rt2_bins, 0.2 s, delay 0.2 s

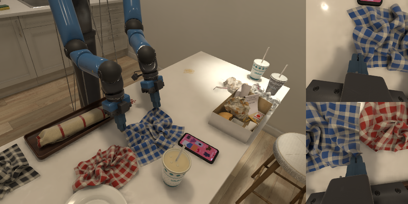R 626 -301 996, 26 0 -97, -1 -100 0, 3. L 629 -99 997, 39 -1 -92, -1 -100 1, 2. Base. Camera 1043 -650 1560, -49 61 -63, 73 67 9

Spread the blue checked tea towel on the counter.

0 128 128 128 128 128 128 245 128 128 128 128 128 128 246 128 128 128
